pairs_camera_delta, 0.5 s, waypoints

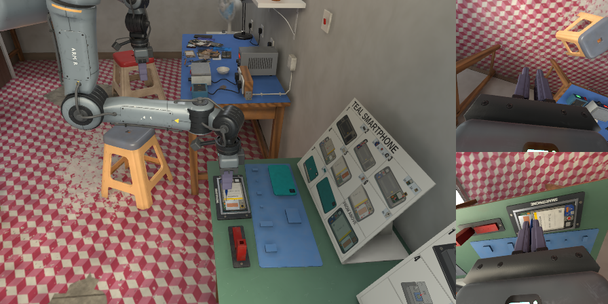R -4 92 969, -3 81 58, -10 -58 81, 7. L -340 -305 1328, -3 82 57, -31 -55 77, 15. Base. Camera 721, 3 -82 -58

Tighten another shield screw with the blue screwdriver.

R: position x=+1 y=-2 z=-1 rotation rx=+0.3 ry=-10.1 rz=-6.9 grip=-7 | L: position x=+0 y=+0 z=+0 | base forward=+0 left=+0 turn_left=+0.0
